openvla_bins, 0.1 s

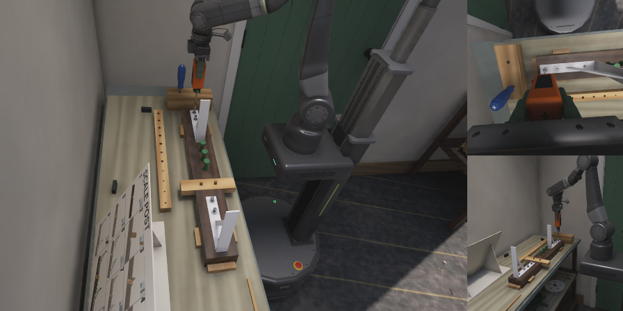R -128 -307 1171, -16 70 70, 21 71 -67, 42. Base. Camera 871, 17 -70 -69

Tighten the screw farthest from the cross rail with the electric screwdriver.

128 128 128 128 128 128 74 128 128 128
